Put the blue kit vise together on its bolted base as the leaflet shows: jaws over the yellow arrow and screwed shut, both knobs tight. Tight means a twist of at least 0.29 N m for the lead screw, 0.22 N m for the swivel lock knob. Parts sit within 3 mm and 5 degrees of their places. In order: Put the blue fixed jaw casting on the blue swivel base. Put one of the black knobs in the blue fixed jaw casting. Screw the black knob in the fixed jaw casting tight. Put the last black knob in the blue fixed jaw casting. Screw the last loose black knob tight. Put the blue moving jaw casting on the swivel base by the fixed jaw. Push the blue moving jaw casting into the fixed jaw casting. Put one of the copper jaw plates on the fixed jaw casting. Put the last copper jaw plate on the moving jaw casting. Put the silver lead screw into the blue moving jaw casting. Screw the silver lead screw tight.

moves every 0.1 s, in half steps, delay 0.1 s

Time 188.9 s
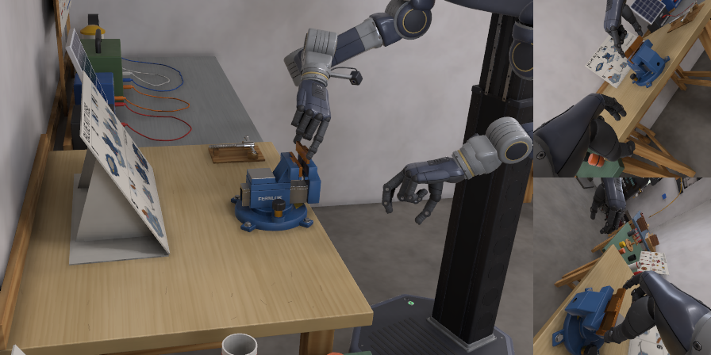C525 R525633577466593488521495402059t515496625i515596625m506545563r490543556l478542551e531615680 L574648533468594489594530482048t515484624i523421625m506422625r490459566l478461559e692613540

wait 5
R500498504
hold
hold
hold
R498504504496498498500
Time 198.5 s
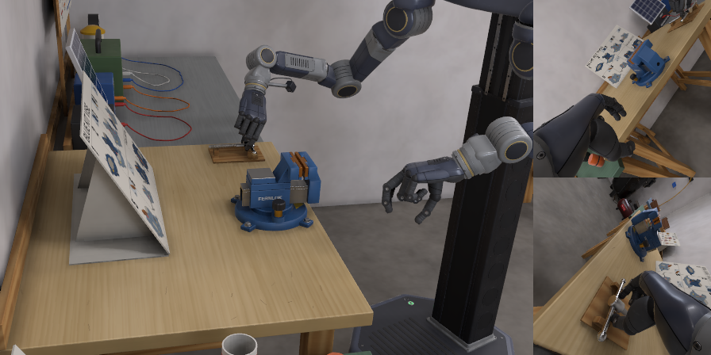C525 R493664658466594493521500402017t515525624i516570625m506543575r490540566l479539560e565636724 L574648534468594489594530482048t515484624i523421625m506422625r490459566l478461559e691613540

Rt500504500i499496500
R502500500t500504500i500496500
Rt500504500i500496500
Rt500499500i500495500
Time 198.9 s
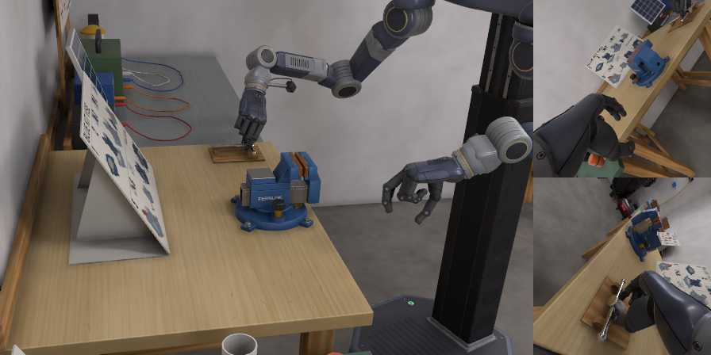C525 R493665658466594493521500402011t515529625i515566625m506543575r490540566l479539560e565636724 L574648534468594489594530482048t515484624i523421625m506422625r490459566l478461559e691613540

Rt500503499i500497499
Rt501510497i501492497m500500498r500500498l500500498
R500500502t501517495i502487495m500500497r500500497
Rt502518494i503485495m500500497l500500497
Rt501517495i502485496m500500497r500500497
Rm500500497r500500497l501500497
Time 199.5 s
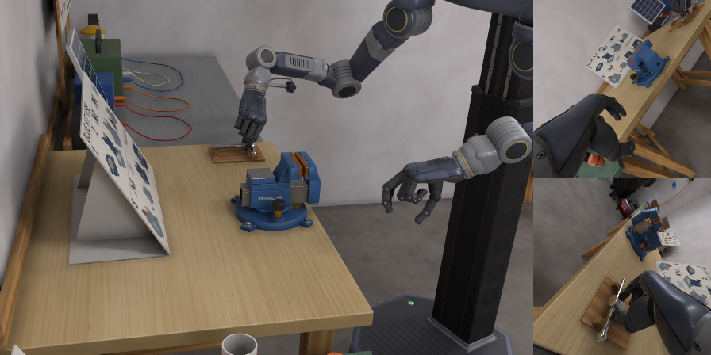C525 R493665658466594493521500402008t515530624i516564625m506543572r490540564l479539558e565636724 L574648534468594489594530482048t515484624i523421625m506422625r490459566l478461559e691613540

Rt501516495i502485495m500500497r500500497
Rm500500497r500500497l500501498
Rm500500497r500500497l500500498
hold
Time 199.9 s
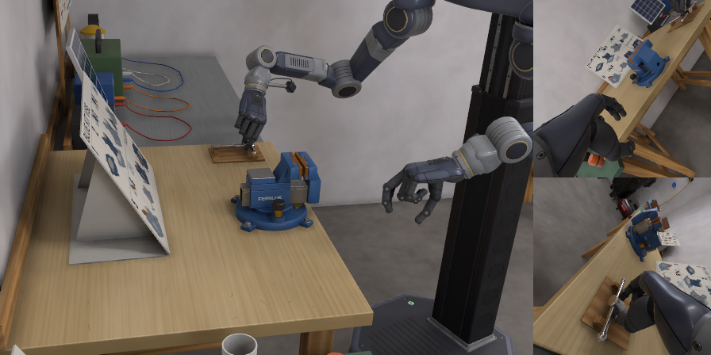C525 R493665658466594493521500402008t515530624i516564625m507543568r490540560l479540554e565636724 L574648534468594489594530482048t515484624i523421625m506422625r490459566l478461559e691613540

Rm500500497r500501498l500501498
hold
R502500500
Rt502516495m500501498r499501499l500501499
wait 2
R504476500m500501499r500501499
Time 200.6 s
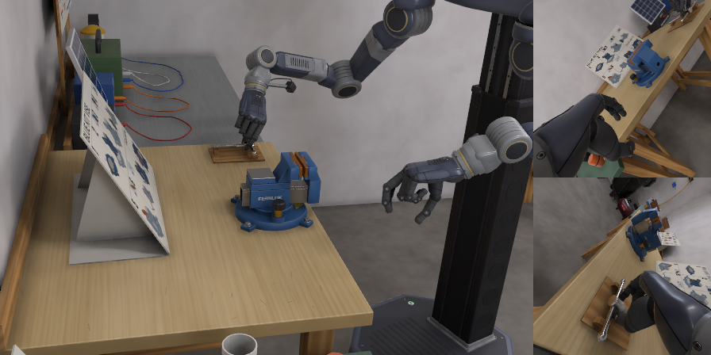C525 R493665658466594493521500402009t515530624i516564625m507544563r490541557l478542551e565636724 L574648534468594489594530482048t515484624i523421625m506422625r490459566l478461559e691613540

R508454496
R528450482502502502500
R554460464504500502500
R574478453506500502500
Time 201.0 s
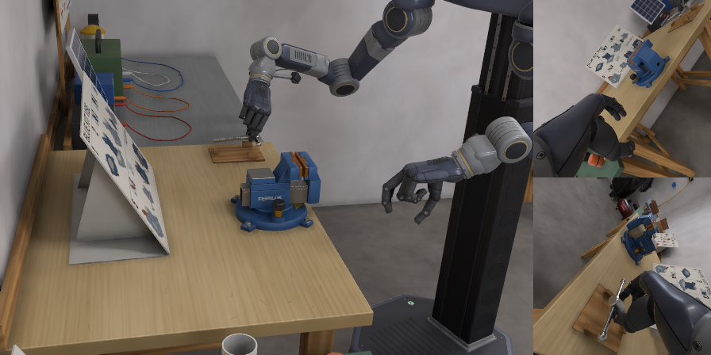C525 R497657655465594494521501402009t516530624i516564625m507545563r490542556l478542551e563635724 L574648534468594489594530482048t515484624i523421625m506422625r490459566l478461559e691613540

R584494447506500502500e518516490
R586500443506500502500
R586500443506498502500
R588500443506498500500
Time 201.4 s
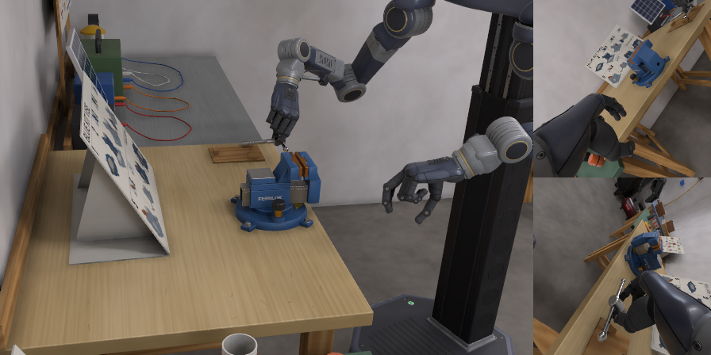C525 R515655643464593499521507402009t516530624i516564625m507545562r490542556l478542551e567639722 L574648534468594489594530482048t515484624i523421625m506422625r490459566l478461559e691613540

R586498443506500500500
R586498443506500502500
R586500445506498502500
R586500445508498502500
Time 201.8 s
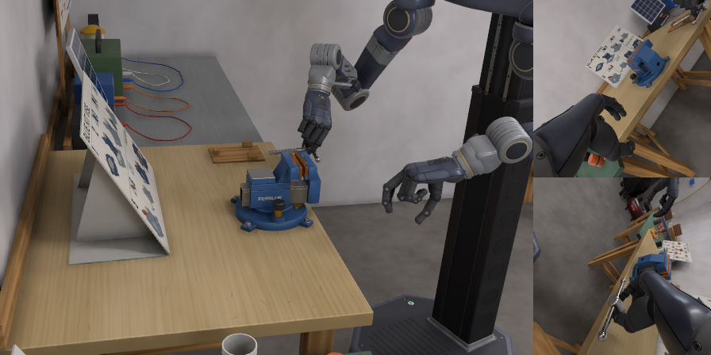C525 R534655631463593503521512403009t516530624i516564625m507545562r490542556l478542551e568643716 L574648534468594489594530482048t515484624i523421625m506422625r490459566l478461559e691613540

R586500445508500502500
R584500445506500502500
R580500445506498502500
R568502441508498502500
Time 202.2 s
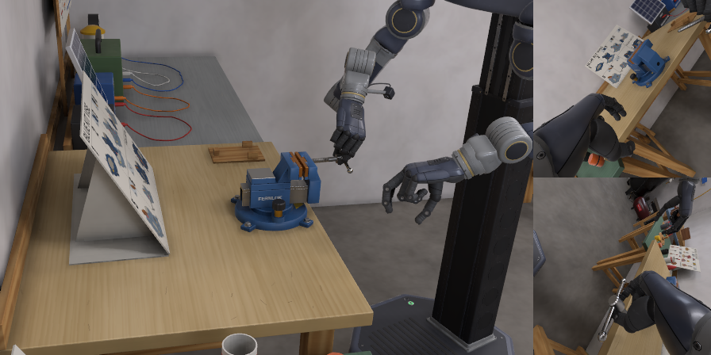C525 R553656618461592508522518404009t516530624i516564625m507545562r490542556l478542551e563645704 L574648534468594489594530482048t515484624i523421625m506422625r490459566l478461559e691613540

R556504436510500502500
R543506434512500502500
R531506434514500502500
R522506438514498502500e469464408
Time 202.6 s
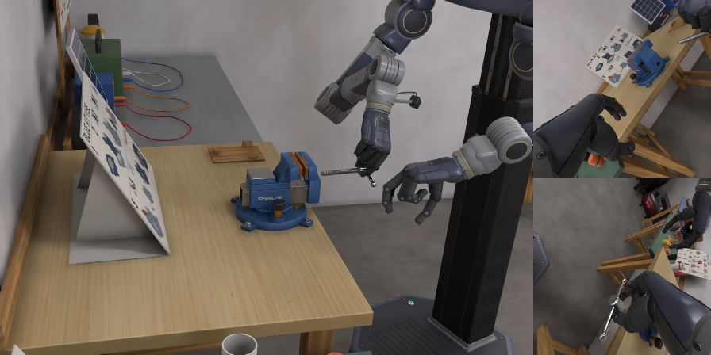C525 R564657604459590517521527406009t516530624i516564625m507545562r490542556l478542551e554642683 L574648533468594489594530482048t515484624i523421625m506422625r490459566l478461559e691613540

R516506442512498504500
R506504448510500504500
R502504454510500502500
R494504464508500502500
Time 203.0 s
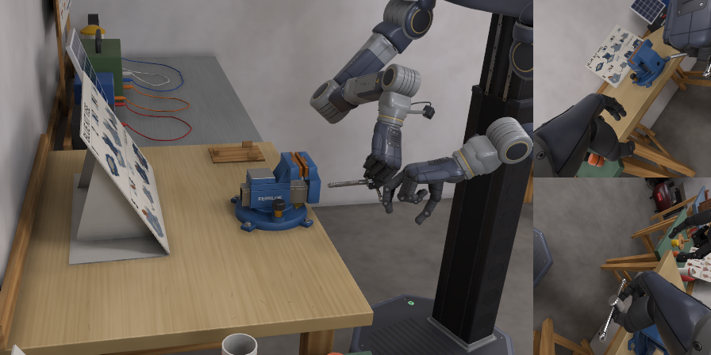C525 R566658591457586526520537409009t516530624i516564625m507545562r490542556l478542551e549635665 L574648533468594489594530482048t515484624i523421625m506422625r490459566l478461559e691613540

R486502472504500500500
R482500484502498500500
R482500494
R488500500
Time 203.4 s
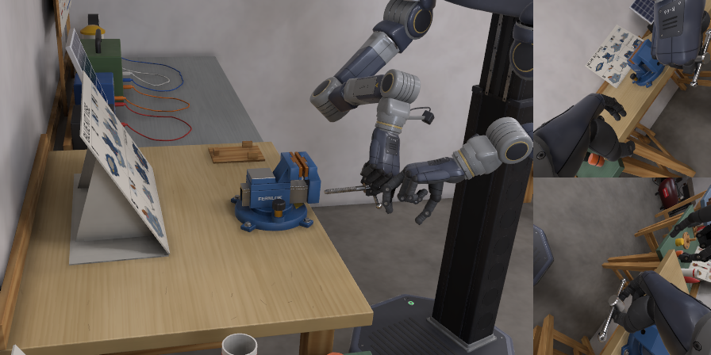C525 R564659586457585530520541411009t516530624i516564625m507545562r490542556l478542551e549631658 L574648533468594489594530482048t515484624i523421625m506422625r490459566l478461559e691613540

hold
R502498502
hold
hold
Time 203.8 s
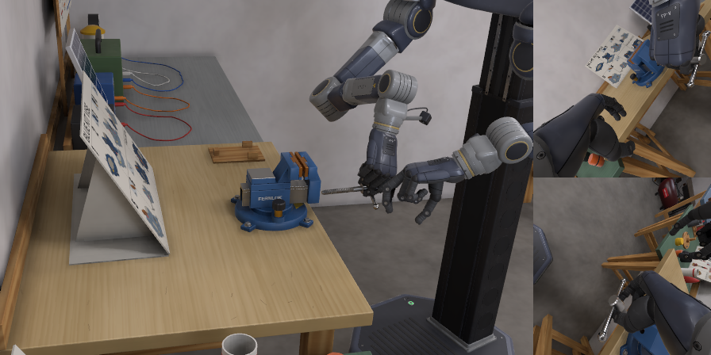C525 R563659585457585529521541411009t516530624i516564625m507545562r490542556l478542551e548631658 L574648533468594489594530482048t515484624i523421625m506422625r490459566l478461559e691613540

hold
hold
hold
R500498504
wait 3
R500498504498500506500
R498498504496500510500
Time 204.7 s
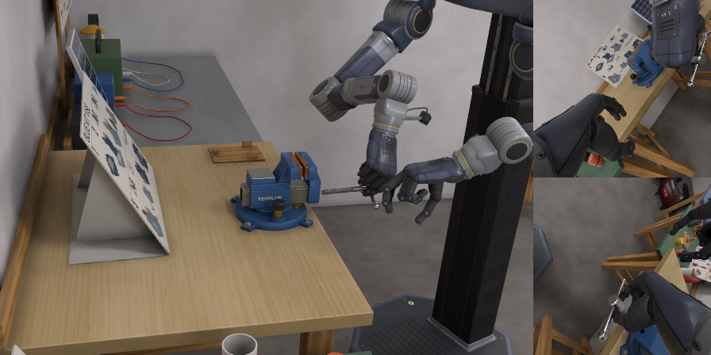C525 R562659585456585529520541411009t516530624i516564625m507545562r490542556l478542551e548631658 L574648533468594489594530482048t515484624i523421625m506422625r490459566l478461559e691613540

R498500504496498508500
R500500502496498506500
hold
R500498502498500502500
